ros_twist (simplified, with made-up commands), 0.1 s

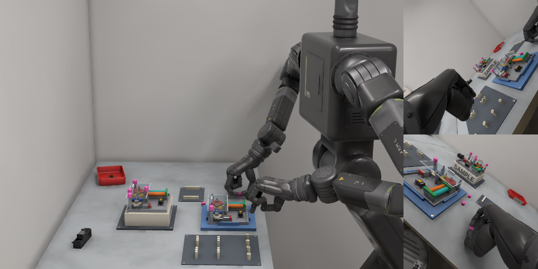R 213 -260 4, 6 19 -98, 100 6 7, 1, tips 18 34 106, 18 57 108, 7 44 63, -10 42 56, -22 41 51. L 249 100 107, 52 -25 -82, -64 53 -56, 0, tips 21 -44 80, 18 -47 124, 6 -44 74, -10 -40 66, -22 -39 59. Base. Camera 614 1689 762, -14 -95 -27, -99 14 0

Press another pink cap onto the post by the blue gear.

right_twist: {linear: {x: -0.004, y: -0.009, z: 0.001}, angular: {x: -0.67, y: -0.05, z: 0.00}}
right_gripper: {position: 0.001}
right_thumb: {thumb_x: 0.000, thumb_y: 0.000, thumb_z: 0.000}
right_index: {index_x: 0.000, index_y: 0.000, index_z: 0.000}
right_middle: {middle_x: 0.000, middle_y: 0.000, middle_z: 0.000}
right_ring: {ring_x: 0.000, ring_y: 0.000, ring_z: 0.000}
right_little: {little_x: 0.000, little_y: 0.000, little_z: 0.000}
left_twist: {linear: {x: 0.000, y: 0.000, z: 0.000}, angular: {x: 0.00, y: 0.00, z: 0.00}}
left_gripper: {position: 0.000}
left_thumb: {thumb_x: 0.000, thumb_y: 0.000, thumb_z: 0.000}
left_index: {index_x: 0.000, index_y: 0.000, index_z: 0.000}
left_middle: {middle_x: 0.000, middle_y: 0.000, middle_z: 0.000}
left_ring: {ring_x: 0.000, ring_y: 0.000, ring_z: 0.000}
left_little: {little_x: 0.000, little_y: 0.000, little_z: 0.000}
cmd_vel: {linear: {x: 0.000, y: 0.000}, angular: {z: 0.00}}
